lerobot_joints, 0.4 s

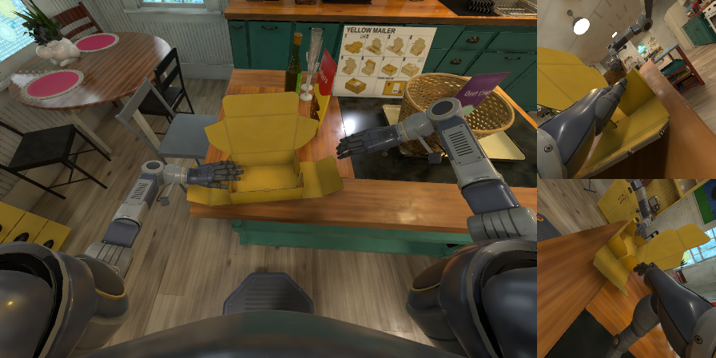R joints 59 66 -69 61 102 -88 -104, 529 -325 107, 25 10 -96, -10 99 8, 96, tips 15 -36 106, 21 130 107, 4 130 108, -12 131 104, -30 124 85. L joints 55 38 -66 54 110 -86 -106, 471 164 2, 7 -60 -80, -5 80 -60, 22, tips 56 -104 74, 23 -132 109, 4 -150 106, -18 -145 97, -40 -122 85. Torso joints 639. Base. Head 0 57. Camera 102 -1 627, 54 0 -84, 0 -100 0
{"right_j1.pos": 59.1, "right_j2.pos": 65.7, "right_j3.pos": -69.4, "right_j4.pos": 60.5, "right_j5.pos": 102.1, "right_j6.pos": -88.2, "right_j7.pos": -103.8, "right_grip.pos": 100, "right_thumb_x.pos": 15.1, "right_thumb_y.pos": -36.4, "right_thumb_z.pos": 106.4, "right_index_x.pos": 21.0, "right_index_y.pos": 130.2, "right_index_z.pos": 107.3, "right_middle_x.pos": 3.9, "right_middle_y.pos": 130.1, "right_middle_z.pos": 108.1, "right_ring_x.pos": -12.3, "right_ring_y.pos": 130.5, "right_ring_z.pos": 104.2, "right_little_x.pos": -30.3, "right_little_y.pos": 124.0, "right_little_z.pos": 84.7, "left_j1.pos": 54.6, "left_j2.pos": 38.4, "left_j3.pos": -65.7, "left_j4.pos": 54.3, "left_j5.pos": 110.5, "left_j6.pos": -85.6, "left_j7.pos": -105.6, "left_grip.pos": 23, "left_thumb_x.pos": 55.8, "left_thumb_y.pos": -103.8, "left_thumb_z.pos": 74.2, "left_index_x.pos": 22.6, "left_index_y.pos": -132.1, "left_index_z.pos": 108.5, "left_middle_x.pos": 4.1, "left_middle_y.pos": -150.1, "left_middle_z.pos": 106.2, "left_ring_x.pos": -17.6, "left_ring_y.pos": -144.7, "left_ring_z.pos": 97.5, "left_little_x.pos": -40.3, "left_little_y.pos": -122.4, "left_little_z.pos": 84.9, "t1.pos": 639.2, "forward.pos": 0.0, "left.pos": 0.0, "turn_left.pos": 0.0, "pan.pos": -0.2, "tilt.pos": 57.1}

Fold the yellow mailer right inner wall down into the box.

{"right_j1.pos": 57.8, "right_j2.pos": 62.2, "right_j3.pos": -72.5, "right_j4.pos": 50.6, "right_j5.pos": 98.0, "right_j6.pos": -83.6, "right_j7.pos": -114.3, "right_grip.pos": 100, "right_thumb_x.pos": 15.2, "right_thumb_y.pos": -36.4, "right_thumb_z.pos": 106.4, "right_index_x.pos": 21.1, "right_index_y.pos": 130.2, "right_index_z.pos": 107.3, "right_middle_x.pos": 4.0, "right_middle_y.pos": 129.8, "right_middle_z.pos": 108.3, "right_ring_x.pos": -12.2, "right_ring_y.pos": 130.4, "right_ring_z.pos": 104.0, "right_little_x.pos": -30.4, "right_little_y.pos": 125.1, "right_little_z.pos": 83.1, "left_j1.pos": 54.6, "left_j2.pos": 38.1, "left_j3.pos": -66.3, "left_j4.pos": 54.5, "left_j5.pos": 109.4, "left_j6.pos": -85.2, "left_j7.pos": -106.0, "left_grip.pos": 21, "left_thumb_x.pos": 55.3, "left_thumb_y.pos": -104.2, "left_thumb_z.pos": 73.9, "left_index_x.pos": 25.8, "left_index_y.pos": -127.0, "left_index_z.pos": 112.2, "left_middle_x.pos": 4.1, "left_middle_y.pos": -153.2, "left_middle_z.pos": 102.2, "left_ring_x.pos": -17.6, "left_ring_y.pos": -144.9, "left_ring_z.pos": 97.3, "left_little_x.pos": -42.4, "left_little_y.pos": -120.3, "left_little_z.pos": 88.4, "t1.pos": 637.6, "forward.pos": -0.2, "left.pos": 0.0, "turn_left.pos": 0.0, "pan.pos": -0.2, "tilt.pos": 57.0}
